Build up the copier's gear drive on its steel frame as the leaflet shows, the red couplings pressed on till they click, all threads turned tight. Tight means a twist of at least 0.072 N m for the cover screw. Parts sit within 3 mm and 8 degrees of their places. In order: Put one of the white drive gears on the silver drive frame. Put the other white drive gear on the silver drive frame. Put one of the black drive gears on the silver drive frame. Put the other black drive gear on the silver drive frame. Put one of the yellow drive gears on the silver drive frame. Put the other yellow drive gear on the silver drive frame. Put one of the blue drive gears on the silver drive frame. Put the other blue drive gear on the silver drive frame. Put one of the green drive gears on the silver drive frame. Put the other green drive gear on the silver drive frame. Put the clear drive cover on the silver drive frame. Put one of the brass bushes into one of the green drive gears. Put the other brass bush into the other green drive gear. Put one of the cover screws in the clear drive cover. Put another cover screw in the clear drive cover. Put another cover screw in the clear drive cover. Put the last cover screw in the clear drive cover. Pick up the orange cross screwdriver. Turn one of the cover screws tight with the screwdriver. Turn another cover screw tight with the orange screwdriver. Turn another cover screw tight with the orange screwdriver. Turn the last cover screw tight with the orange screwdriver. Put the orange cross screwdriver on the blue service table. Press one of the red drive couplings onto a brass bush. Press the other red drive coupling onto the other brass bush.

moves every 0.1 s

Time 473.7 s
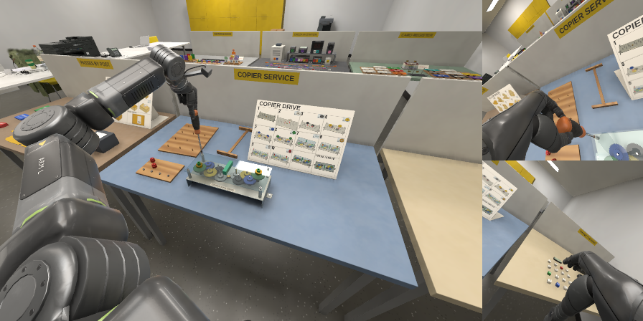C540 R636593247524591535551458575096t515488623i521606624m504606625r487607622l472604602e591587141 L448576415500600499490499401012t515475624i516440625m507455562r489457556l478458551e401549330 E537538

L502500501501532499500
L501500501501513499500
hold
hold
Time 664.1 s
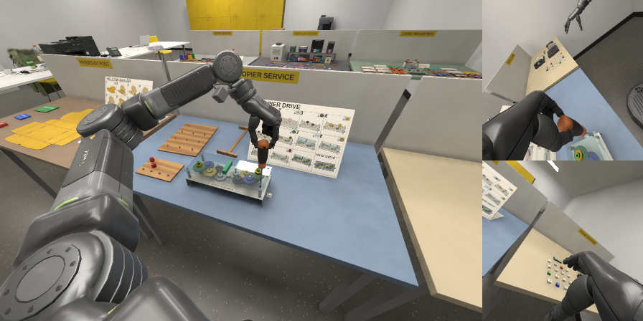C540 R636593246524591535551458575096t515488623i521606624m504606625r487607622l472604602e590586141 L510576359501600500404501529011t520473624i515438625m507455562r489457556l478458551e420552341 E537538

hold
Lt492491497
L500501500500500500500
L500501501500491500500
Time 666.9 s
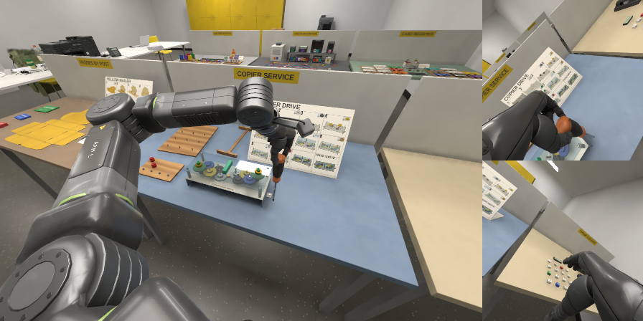C540 R636593246524591535551458575096t515488623i521606624m504606625r487607622l472604602e591586141 L522585351500600500434500425012t515474624i516439625m507455562r489457556l478458551e426547344 E537538

L514515491500481500500
L514515491500481500500
L514515490500481500500
L513516491500481500500e533498505
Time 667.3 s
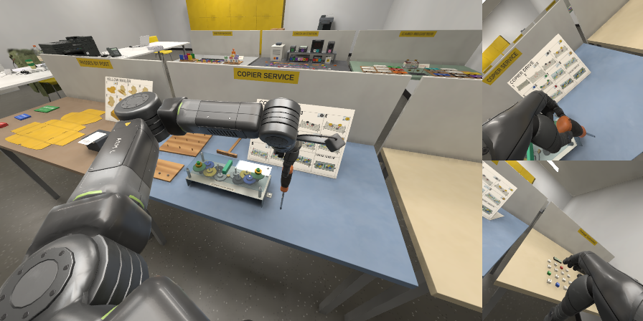C540 R636593246524591535551458575096t515488623i521606624m504606625r487607622l472604602e590586141 L528591347500600500457500410012t515474624i516439625m507455562r489457556l478458551e439547347 E537538

L510515493500486500500
L506513497500491501500
L501511499
L499509500
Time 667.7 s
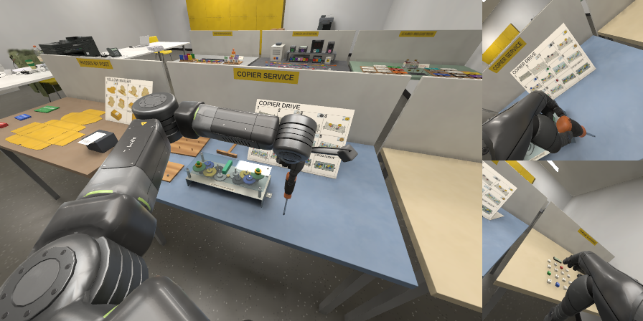C540 R636593246524591535551458575096t515488623i521606624m504606625r487607622l472604602e590586141 L530597345499600500467500405012t515474624i516439625m507455562r489457556l478458551e447548348 E537538

L499508500
L499509500
L499508500
L500507500500500499500
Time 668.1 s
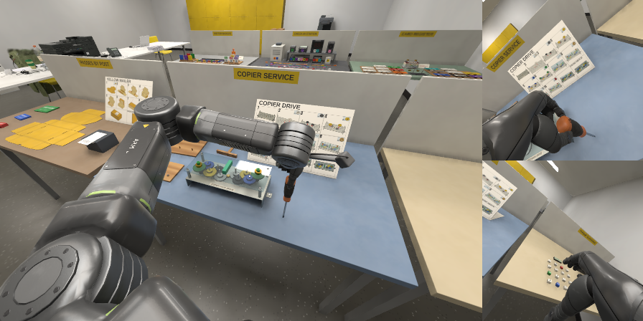C540 R636593246524591535551458575096t515488623i521606624m504606625r487607622l472604602e590586141 L530601345499600500467500405012t515474624i516439625m507455562r489457556l478458551e447550348 E537538

L504503499
L508502497
L515503496
L520504494
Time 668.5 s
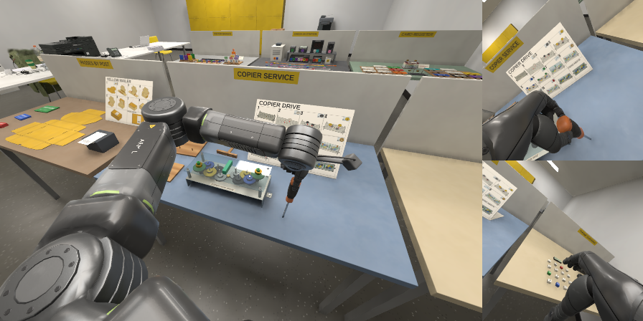C540 R636593246524591535551458575096t515488623i521606624m504606625r487607622l472604602e590586141 L535601344500600500467500405012t515474624i516439625m507455562r489457556l478458551e451551348 E537538

L526506492
L529509490e533502498
L533513489e537502496
L535518488
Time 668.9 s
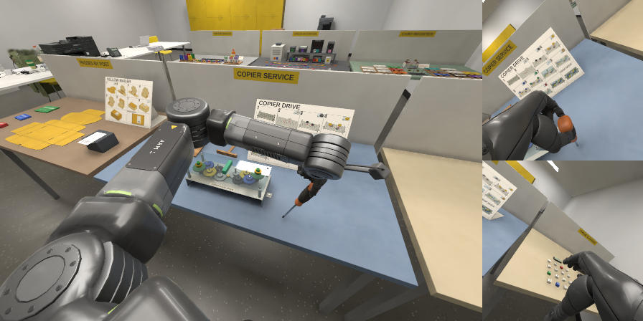C540 R636593246524591535551458575096t515488623i521606624m504606625r487607622l472604602e590586141 L547605339500600500467500406012t516474624i516439625m507455562r489457556l478458551e464551347 E537538

L536523488
L535527488
L534530489
L530532489
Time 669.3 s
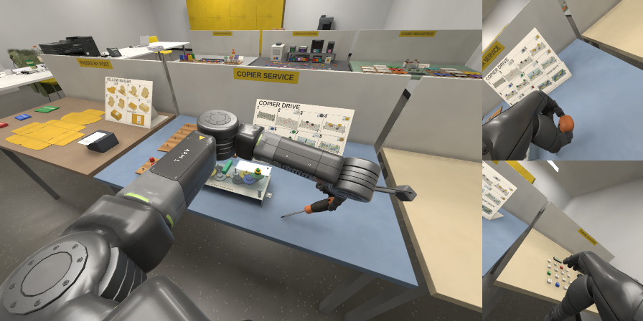C540 R635593246524591535551458575096t515488623i521606624m504606625r487607622l472604602e590586141 L562616334499600500467500405012t516474624i516439625m507455562r489457556l478458551e479558343 E537538

L526534491e528518488
L522535492e524518488
L516535494e519518489
L512532496
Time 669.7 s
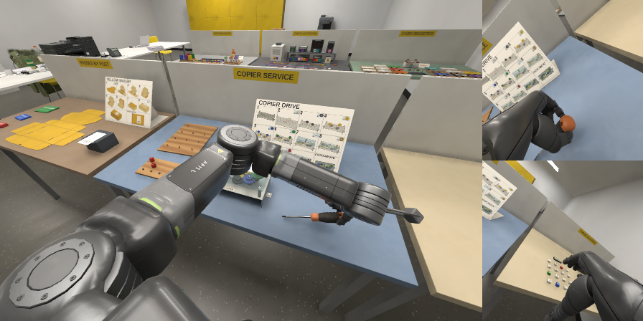C540 R635593246524591535551458575096t515488623i521606624m504606625r487607622l472604602e590586141 L570631331499600500467500405012t516474624i516439625m507455562r489457556l478458551e489565338 E537538

L508529497
L506526498t500492499i501509498
L504520499t500493499i501508498
L502515500t500496500i500505499m500500502r500500501l501501501
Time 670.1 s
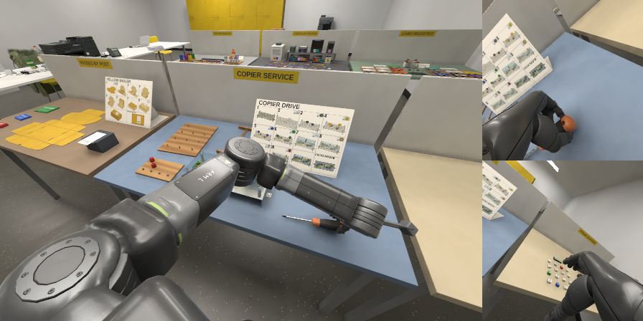C540 R635593246524591535551458575096t515488623i521606624m504606625r487607622l472604602e590586141 L573641330499600500467500405012t516474624i516439626m507455562r489457556l478458551e493572335 E537538

L500510499t500496499m500501503r500501503l501501502
L500506499t500495499m500501504l501501503
L499502500r500501502l501501502
hold
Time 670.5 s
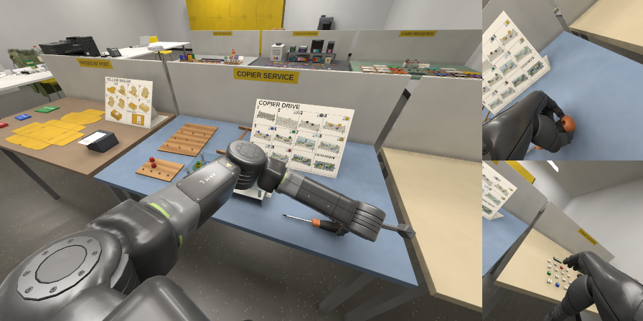C540 R635593246524591535551458575096t515488623i521606624m504606625r487607622l472604602e590586141 L573643330500600500467500405012t515474624i515439626m507456566r490458559l478459554e493574335 E537538

hold
Lt500498499i500502499
Lt499500500i500501500
Lt500501500i500499500
Lt500502500i500498500
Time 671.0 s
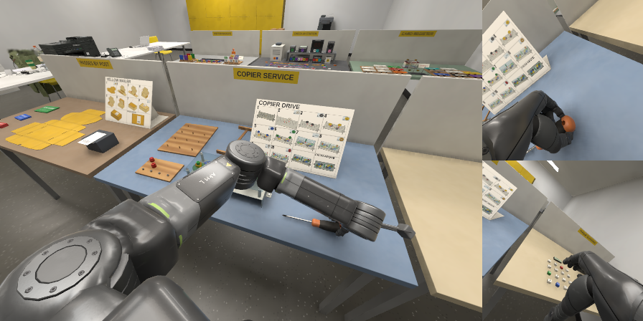C540 R635593246524591535551458575096t515488623i521606624m504606625r487607622l472604602e590586141 L573643330500600500467500405014t515476624i515438626m507456567r490458559l479460554e493574335 E537538

L499500500t500502500i500497500
Lt500503500i499497500
Lt500507500i500489500m500500502r500500502l500500502
Lt500508500i500489500r500501504
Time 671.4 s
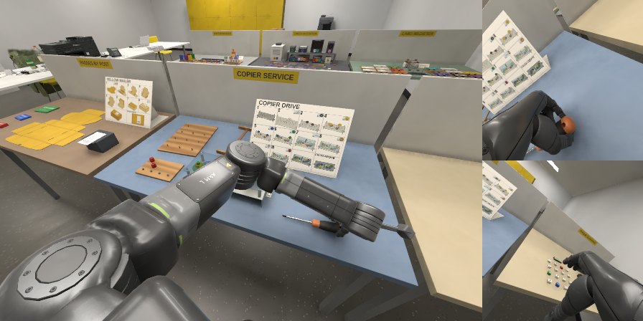C540 R635593246524591535551458575096t515488623i521606624m504606625r487607622l472604602e590586141 L573643330500600500467500405020t515480624i515432626m507456567r490458560l478460554e493574334 E537538

Lt500505500m500500502r500501505
Lt500501500m499500505r500501503l500500502
Lt500498500m499500505r500500502
Lr500500502l500500502
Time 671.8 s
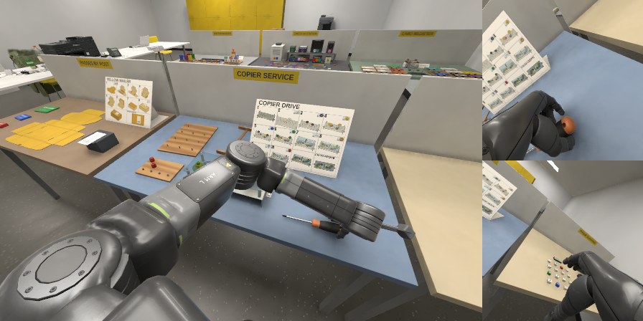C540 R635593246524591535551458575096t515488623i521606624m504606625r487607622l472604602e590586141 L573643330500600500467500405028t515484624i515424626m506456572r490460564l478460557e493574334 E537538

L499498500t500498500m500500502
L499495500
L499488501i500501500l501500501
L499479501e502486502
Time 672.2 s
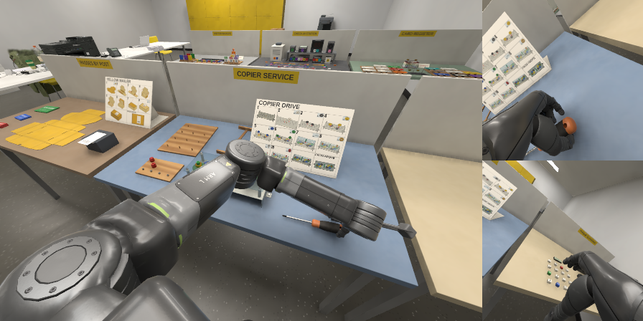C540 R635593246524591535551458575096t515488623i521606624m504606625r487607622l472604602e590586141 L573641330500600500467500405027t515482624i515424626m506456574r490460566l478460558e493573335 E537538

L499473500l501501501
L500472500
L499478500
L499485501
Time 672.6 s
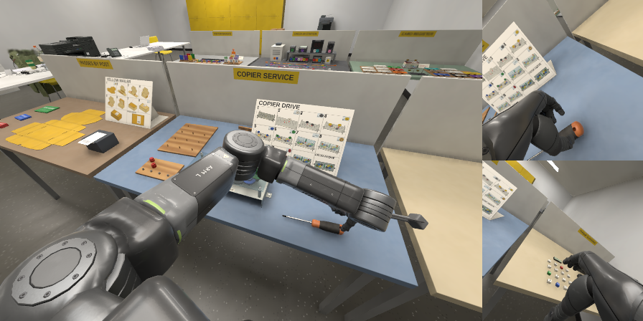C540 R635593247524591535551458575096t515488623i521606624m504606625r487607622l472604602e590586141 L573632330500600500467500406026t515482624i515425626m506456574r490460566l479461559e492567336 E537538

L499492501
hold
L499499500
hold
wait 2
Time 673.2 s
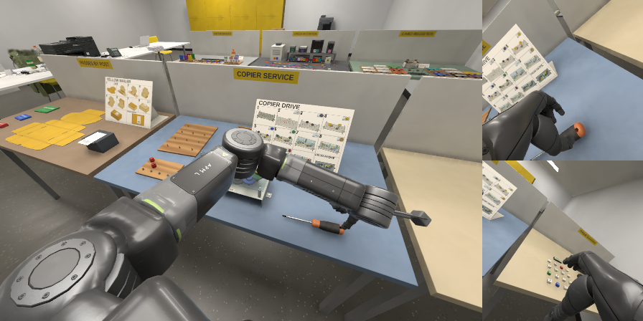C540 R635593246524591535551458575096t515488623i521606624m504606625r487607622l472604602e590586141 L573630330500600500467500405026t515482624i515425626m506456574r490460566l479461559e492566336 E537538

B501501500
B505508500
B513521501
B521532501
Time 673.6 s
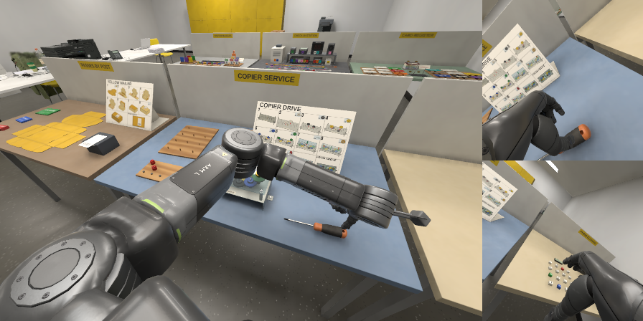C539 R635593248524590536551457574096t515488623i521606624m504606625r487607622l472604602e590586142 L572629332500600501467501406026t515482624i515425626m506456574r490460566l479461559e492566337 E537538

B524536501
B520531501
B512519501
hold
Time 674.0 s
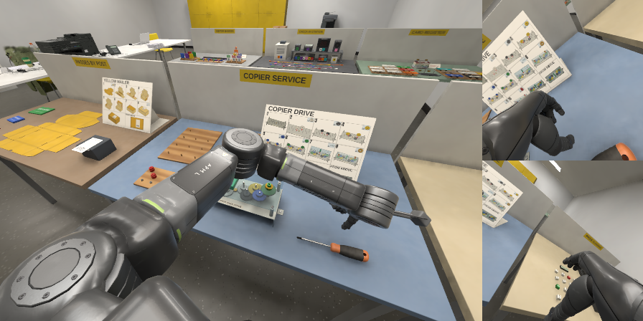C541 R636592245524591534551458575096t515488623i521606624m504606625r487607622l472604602e591586137 L574630329500600499467499405026t515482624i515425626m506456574r490460566l479461559e494566333 E537538

hold
hold
hold
hold
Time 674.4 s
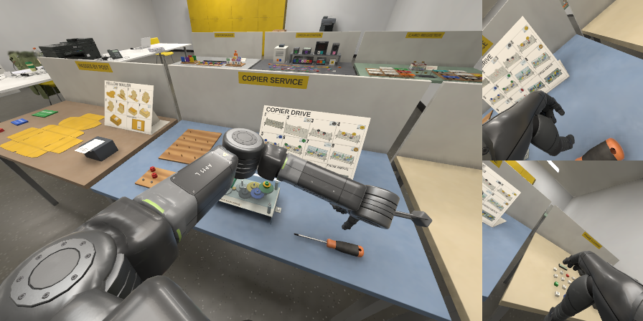C540 R635593247524591535551457575096t515488623i521606624m504606625r487607622l472604602e590586142 L573630331500600500467500406026t515482624i515425626m506456574r490460566l479461559e492566337 E537538

hold
hold
hold
hold
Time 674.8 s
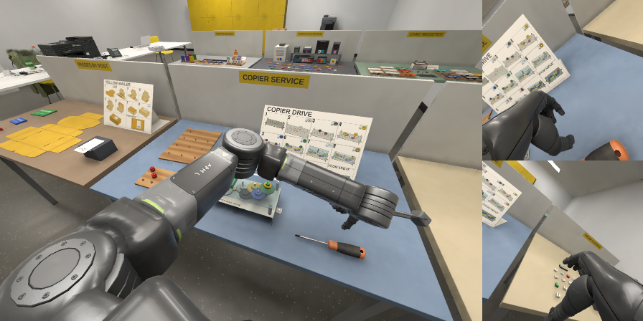C540 R635593246524591535551458575096t515488623i521606624m504606625r487607622l472604602e590586141 L573630330500600500467500406026t515482624i515425626m506456574r490460566l479461559e492566336 E537538

hold
hold
Lt500503501i500495501
Lt499512501i499486501
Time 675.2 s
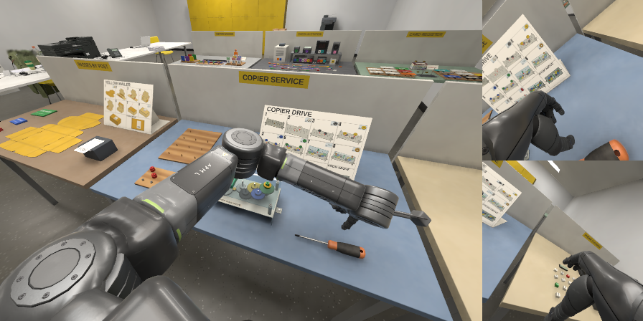C540 R635593246524591535551458575096t515488623i521606624m504606625r487607622l472604602e590586141 L573630330500600500467500405030t515484625i515421626m506456574r490460566l479461559e492566336 E537538

Lt500522500i500477499
Lt500525498i500477497
Lt501518497i501485497
hold
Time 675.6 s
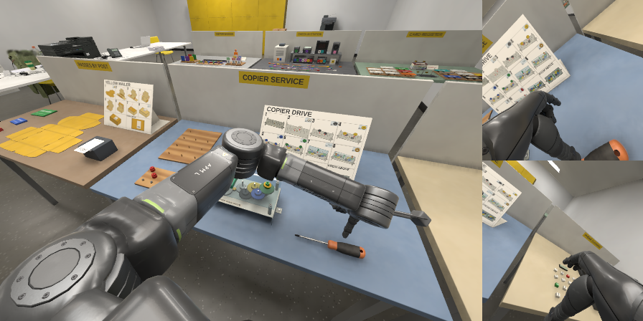C540 R635593247524591535551458575096t515488623i521606624m504606625r487607622l472604602e590586141 L573630330500600500467500405069t515510623i515396624m506456574r490460566l479461559e492566336 E537538

Lt500503499
Li500499500
hold
hold
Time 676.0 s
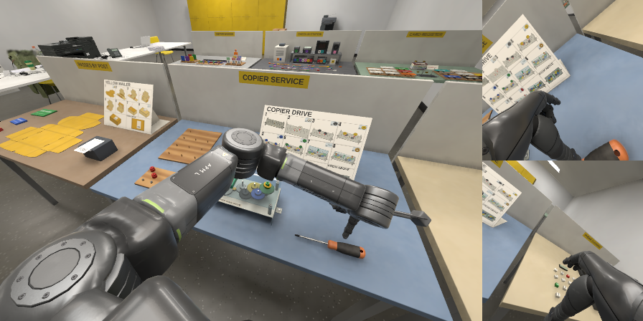C540 R635593246524591535551458575096t515488623i521606624m504606625r487607622l472604602e590586141 L573630330500600500467500405072t515512623i515394624m506456574r490460566l479461559e492566336 E537538

L499494500
L499486500
L499476500
L499468500
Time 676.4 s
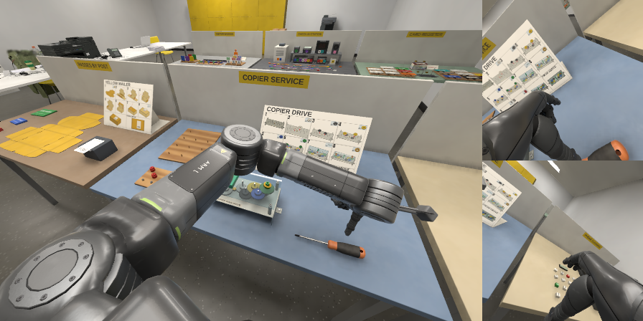C540 R635593246524591535551458575096t515488623i521606624m504606625r487607622l472604602e590586141 L573623330500600500467500405072t515512623i515394624m506456574r490460566l479461559e492564337 E537538

L499464500
L498464501t500492502i500503501e500479501
L491469503t500486502i499508502
L481476507t500485500i499511502
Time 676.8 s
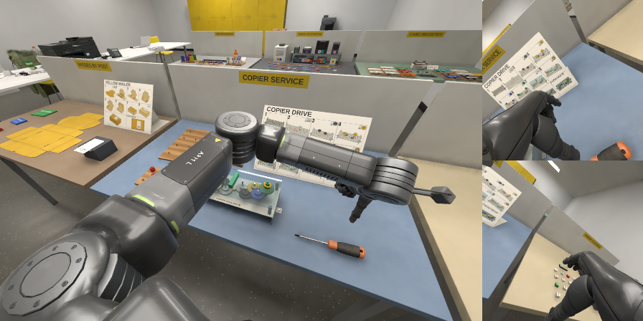C540 R635593247524591535551458575096t515488623i521606624m504606625r487607622l472604602e590586141 L571610331500600500467500405058t515502625i515400625m506456574r490460566l479461559e490556338 E537538

L466489513t500489495i500512499
L454499518t500490489i500511495
L447505520t501489484i500510489e451500517
L446506520t501490487i501511484e448499514
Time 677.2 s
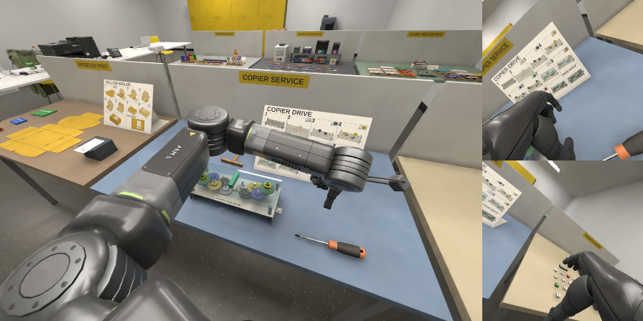C540 R635593247524591535551458575096t515488623i521606624m504606625r487607622l472604602e590586141 L553610338500600500467500405034t516486611i515417617m506456574r490460566l479461559e474556345 E537538

L446505520500499500500t501489493i501510488e445500511
L446506520t500497498i501510494e444502507
L446506520t500496499i500502498e442502503
L446506520i500503499e440502499
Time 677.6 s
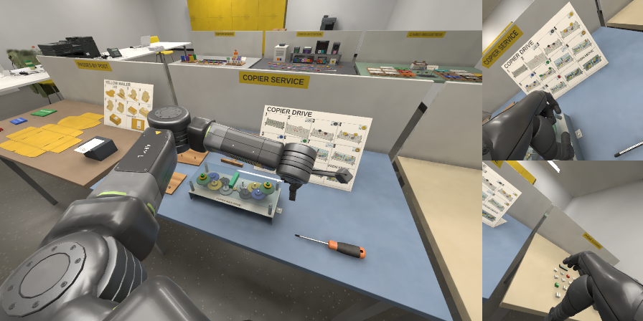C540 R636593246524591535551458575096t515488623i521606624m504606625r487607622l472604602e590586141 L531612346500600500468500405023t516479607i516427608m506456574r490460566l479461559e451556348 E537538

L446506520t500499500i500501500e440502494
L446506520t500501499i500504499m500500499r500500499
L446505520500499500500t500501500i500501500m500501500r501500500
L446506520t500499500i500501500m500501500r501500500
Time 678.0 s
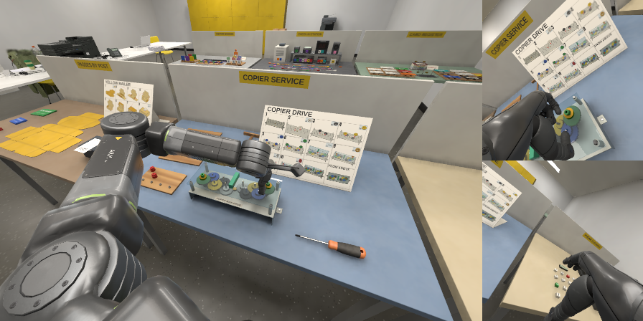C540 R636593246524591535551458575096t515488623i521606624m504606625r487607622l472604602e591586141 L509615354501600500469500405021t516479606i517429607m506457574r490460566l479461559e426557344 E537538

L446506521t500496500i500503500m500500499r500500499l500500499
L447506521t500499500i500501500m500499500r499500500l500500501
L446506521i500499500l500500501
L447506520500499501500m500500501
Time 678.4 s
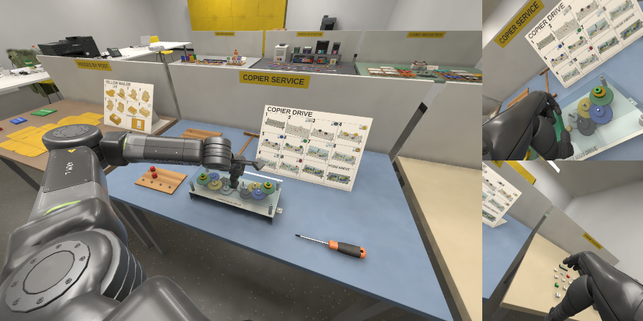C540 R636593246524591535551458575096t515488623i521606624m504606625r487607622l472604602e591586141 L488617363500600500469500405019t516477606i517430607m506456574r490460566l479461560e404558333 E537538

L447506520
L447506520
L447505521
L447506520
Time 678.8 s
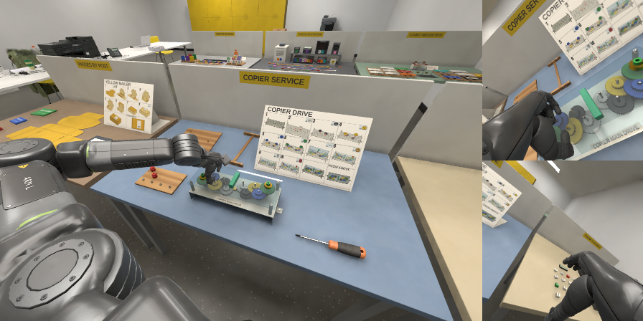C540 R636593246524591535551458575096t515488623i521606624m504606625r487607622l472604602e591586141 L466620371500600500470500405020t516478606i517429607m506457574r490460566l479461560e388558318 E537538

L447506521500499500500e476499468
L446506521e480500470
L447506521e484501473
L447505521e488500478
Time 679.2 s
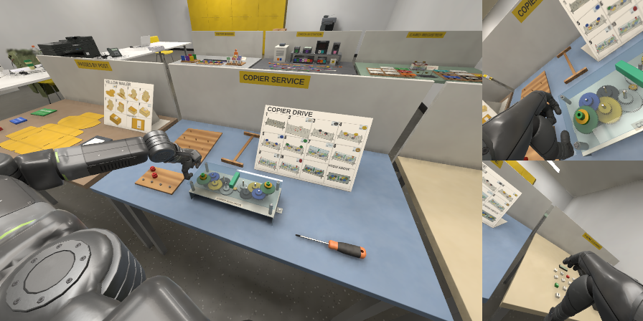C540 R636592246524591535551457575096t515488623i521606624m504606625r487607622l472604602e591586141 L444622379500600500470500404020t516478606i517429607m506457574r490460566l479461560e380557306 E537538

L448506520
L448506520500499500500
L448506520
L448505520
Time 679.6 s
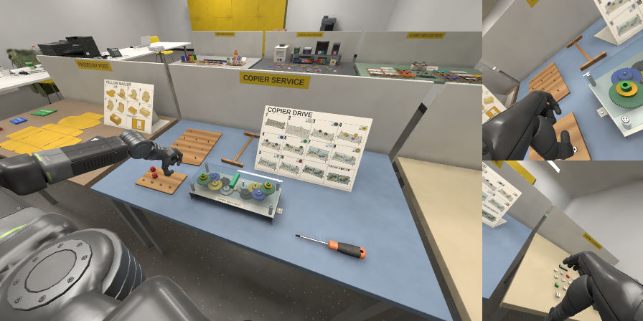C540 R636593247524591535551458575096t515488623i521606624m504606625r487607622l472604602e591586141 L422625388500600500471500404020t516478606i517429607m506457574r490460566l479461560e377557300 E537538

L448505521e499503498
L448506520e500505500
L449506520e502505504
L450506519e503506508
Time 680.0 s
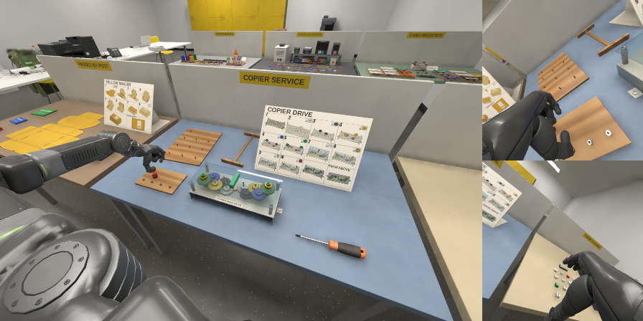C540 R636593246524591535551458575096t515488623i521606624m504606625r487607622l472604602e591586141 L400628396500600500472500404020t516478606i517429607m506457574r490460566l479461560e377558300 E537538

L461512515500500500500e505505511
L473518511
L487521506
L496519502
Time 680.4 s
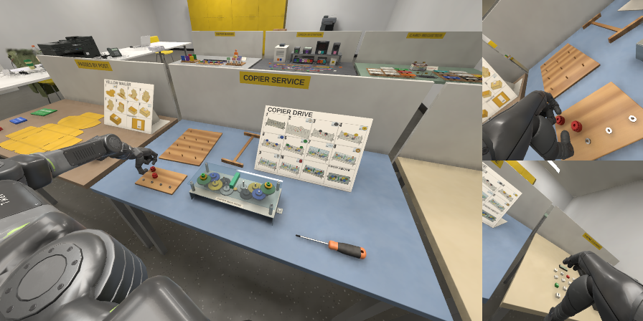C540 R636593246524591535551458575096t515488623i521606624m504606625r487607622l472604602e591586141 L390635400501600500472500404020t516478606i517429607m506457574r490460566l479461560e380560305 E537538

L501515500
L502509500
L502504500
L501502500
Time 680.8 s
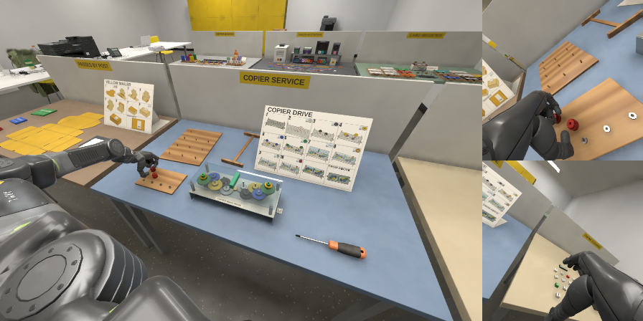C540 R636593246524591535551458575096t515488623i521606624m504606625r487607622l472604602e591586141 L390639400501600500472500404020t516478606i517429607m506457574r490460566l479461560e381560307 E537538

hold
hold
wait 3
L503498500
hold
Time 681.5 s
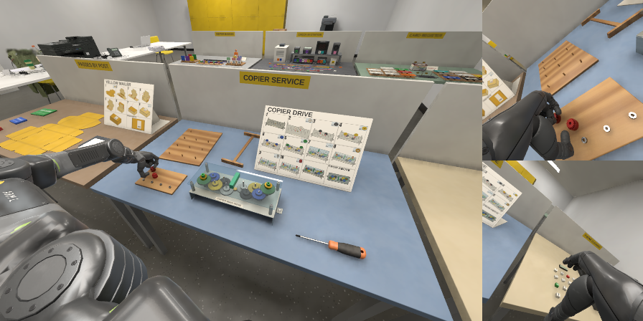C540 R636593246524591535551458575096t515488623i521606624m504606625r487607622l472604602e591586141 L391639400501600500472500404020t516478606i517429607m506457574r490460566l479461560e381560307 E537538

hold
hold
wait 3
L503499499500499501500
L505500497
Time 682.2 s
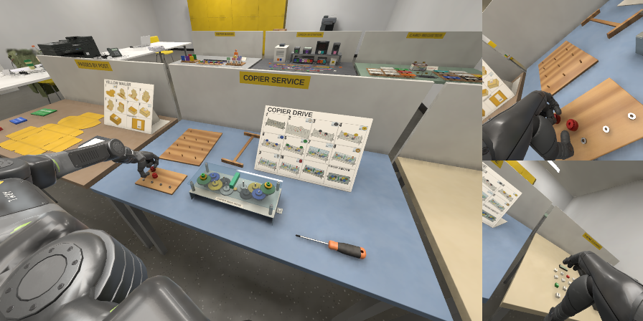C540 R636593246524591535551458575096t515488623i521606624m504606625r487607622l472604602e591586141 L391639400500600500472500404020t516478606i517429607m506457574r490460566l479461560e381560306 E537538

L505504498
L503509499
L502512500
L501512501
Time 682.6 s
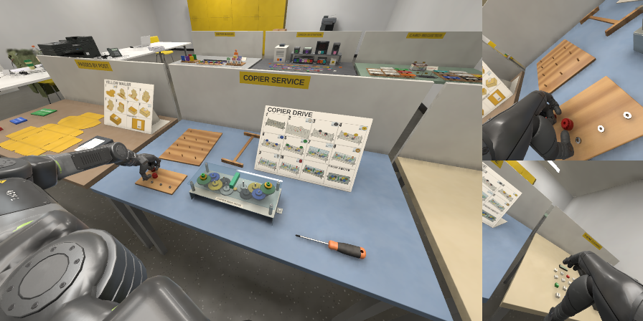C540 R636593246524591535551458575096t515488623i521606624m504606625r487607622l472604602e591586141 L392643399500600500472500404020t516478606i517429607m506457574r490460566l479461560e381560307 E537538

L500509501
L500506500
L501503500
L502501500
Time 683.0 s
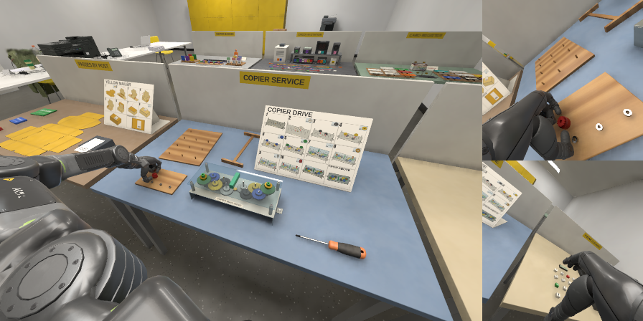C540 R636593246524591535551458575096t515488623i521606624m504606625r487607622l472604602e591586141 L392646399500600500472500404020t516478606i517429607m506457574r490460566l479461560e382560309 E537538

hold
L501500500
hold
Lt501495500i500505500
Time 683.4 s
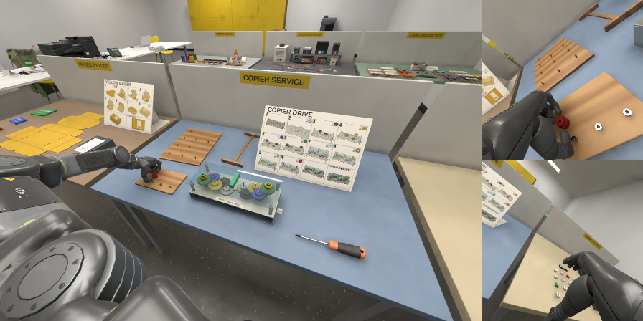C540 R636593246524591535551458575096t515488623i521606624m504606625r487607622l472604602e591586141 L392646399500600500472500404020t516478606i517429607m506457574r490460566l479461560e382560309 E537538

hold
Li501505500
Li501505500
Lt500498500i500505500
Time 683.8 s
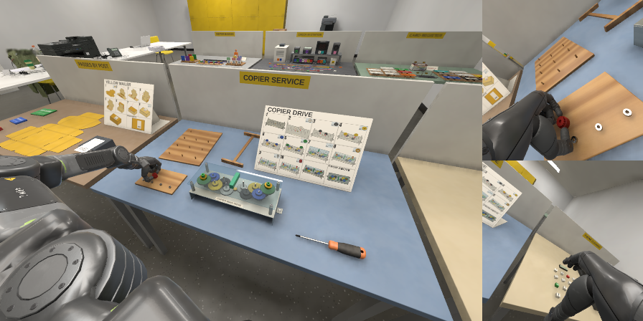C540 R636593246524591535551458575096t515488623i521606624m504606625r487607622l472604602e591586141 L392646399500600500472500404012t517473606i518435608m506457574r490460566l479461560e382560309 E537538

Lt500498500i500505500
Lt500501500i500501500
Lt500498498i500503498m500500499r500500499l500500499
Lt501495498i501505497m500500497r500500497l501500497
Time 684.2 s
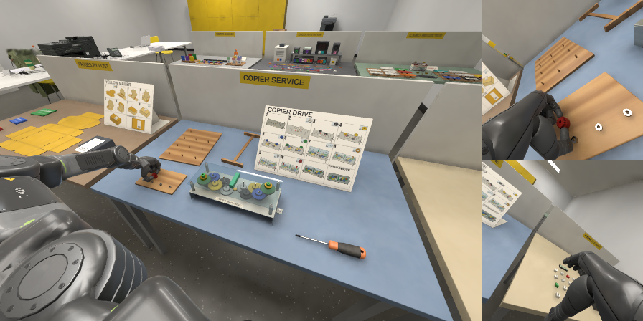C540 R636593246524591535551458575096t515488623i521606624m504606625r487607622l472604602e591586141 L392646399500600500472500404010t517472606i518438607m506457574r490460565l478461559e382560309 E537538

Lt501494498i501506497
Lt500494498i501507497m500500497r500500497l501499497
Lt500494498m500500497r500500497
Lm500500497l500500498
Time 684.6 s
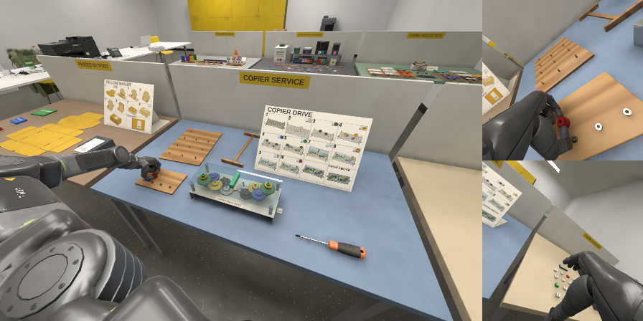C540 R636593247524591535551458575096t515488623i521606624m504606625r487607622l472604602e591586141 L392646399500600500472500404008t518470606i518437608m506457569r490460562l479460556e382560309 E537538

Lm500500497r500500497l500500498
hold
L501499501m500500497r500499497l500499498
L502494501
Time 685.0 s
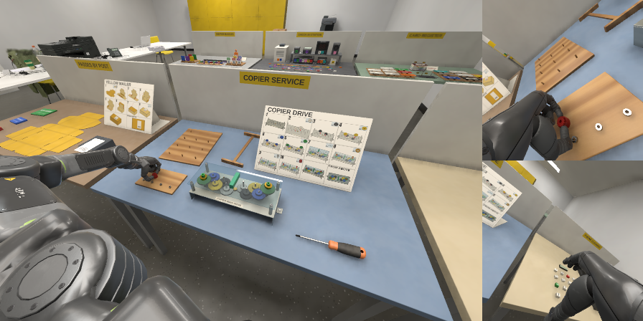C540 R636593247524591535551458575096t515488623i521606624m504606625r487607622l472604602e591586141 L392646399500600500472500404008t518470606i518437608m506457566r490459558l478459553e382560309 E537538

L502487501i501508496m500500497r500499498l500499498
L501477500
L501469499
L503466497m500499499r500499499l500499499
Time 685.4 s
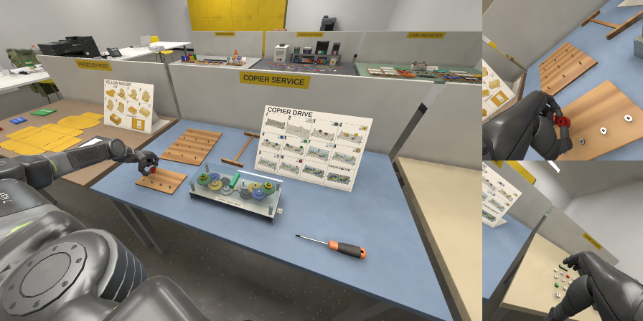C540 R636593246524591535551458575096t515488623i521606624m504606625r487607622l472604602e591586141 L392636399500600500472500404008t518470607i518438608m506457564r490459557l478459552e380559305 E537538

L510468495
L523476488e492498483
L536483481r500499499
L545488476
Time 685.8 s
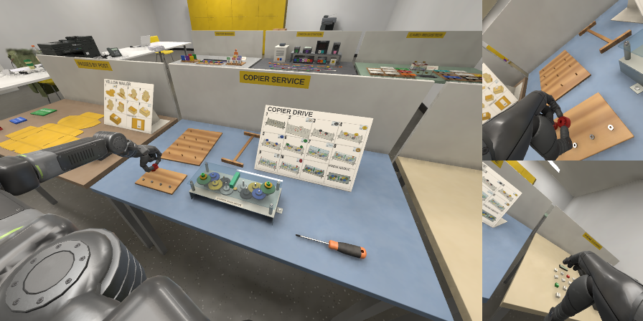C540 R636593246524591535551458575096t515488623i521606624m504606625r487607622l472604602e591586141 L402627393500600500472500404008t518470607i518438608m506456563r490458556l478458551e377557298 E537538

L549490473
L550492472e496496489
L550492472e497500492
L550492473e499502497
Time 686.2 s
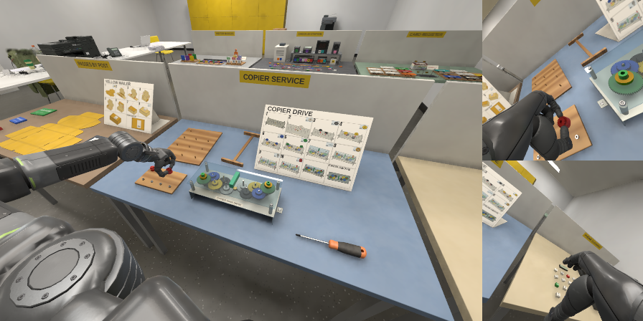C540 R636592246524591535551458575096t515488623i521606624m504606625r487607622l472604602e591586141 L422623381499600500472500404008t518470607i518438608m506456563r490457556l478458551e375555294 E537538

L549491474e500500501
L550492473e502500506
L551492473e504501511
L552492476e507503518
